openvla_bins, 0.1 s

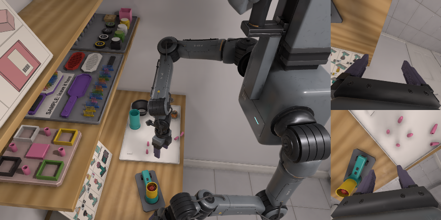R -20 199 1331, -4 73 68, 55 -55 63, 61. L -49 449 947, -50 71 49, 13 63 -77, 94. Base. Camera 1175, 4 -74 -67

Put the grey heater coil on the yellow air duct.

132 117 144 128 126 126 165 128 128 128 128 128 128 255 128 128 128
